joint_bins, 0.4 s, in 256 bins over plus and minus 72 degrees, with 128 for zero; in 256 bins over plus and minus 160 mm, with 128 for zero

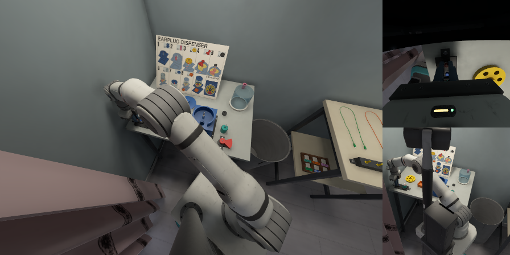R joints -89 55 66 0 59 -25, 79 686 32, 1 0 -100, 92 40 1, 10. Torso joints 443. Camera -26 191 656, 37 30 -88, 63 -78 0

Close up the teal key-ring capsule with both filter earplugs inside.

128 127 128 128 130 128 15 128
